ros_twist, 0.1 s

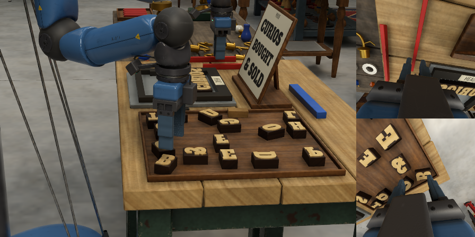R 296 -479 70, 0 1 -100, -52 -85 -1, 60. L 604 182 51, 0 0 -100, -13 -99 0, 24. Base. Camera 39 -1546 536, 23 90 -36, 97 -24 2

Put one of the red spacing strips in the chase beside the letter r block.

right_twist: {linear: {x: -0.023, y: -0.059, z: -0.025}, angular: {x: 0.01, y: 0.00, z: 0.12}}
right_gripper: {position: 0.060}
left_twist: {linear: {x: 0.000, y: 0.000, z: 0.000}, angular: {x: 0.00, y: 0.00, z: 0.00}}
left_gripper: {position: 0.024}
cmd_vel: {linear: {x: 0.000, y: 0.000}, angular: {z: 0.00}}
